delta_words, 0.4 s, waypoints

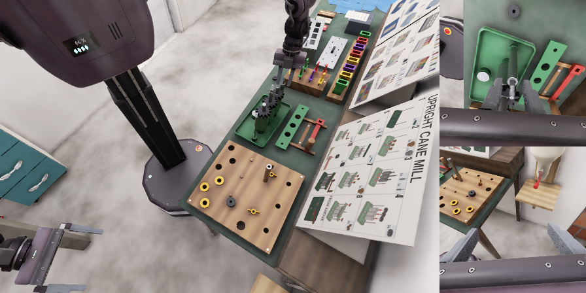R -370 553 26, 82 57 -4, -5 0 -100, 110. L 207 629 665, -8 97 -22, 93 0 -36, 31. Base. Camera 766, -8 86 51, 100 9 0

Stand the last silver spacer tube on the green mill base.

R right 0 tipaway 0 L right 3 up 72 near 25 tipaway 0 B500500500
